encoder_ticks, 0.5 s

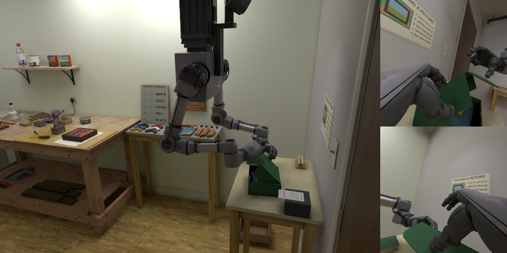R joints -24 9 121 93 -58 -55, 327 -55 225, 13 83 -55, 61 37 71, 80, tips 15 -1 125, 25 94 125, 5 94 125, -11 40 66, -27 37 59. L joints -8 9 88 99 -67 -50, 366 67 123, -11 -89 -44, -80 34 -49, 52, tips 15 -13 124, 24 -81 125, 5 -80 125, -11 -40 66, -27 -38 60. Torso joints 748. Base. Camera 524 -1380 811, -38 87 -32, 92 39 -4
1780,2149,3420,3107,1391,1424,80,15,-1,125,25,94,125,5,94,125,-11,40,66,-27,37,59,1957,2147,3054,3178,1288,1478,52,15,-13,124,24,-81,125,5,-80,125,-11,-40,66,-27,-38,60,748,0,0,2048

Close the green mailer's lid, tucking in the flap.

1771,2138,3390,3120,1395,1380,80,15,0,125,25,95,125,5,94,125,-11,40,66,-27,37,59,2090,2117,3038,2980,1205,1640,51,15,-13,124,24,-80,125,5,-79,125,-11,-40,66,-27,-38,59,748,0,0,2048
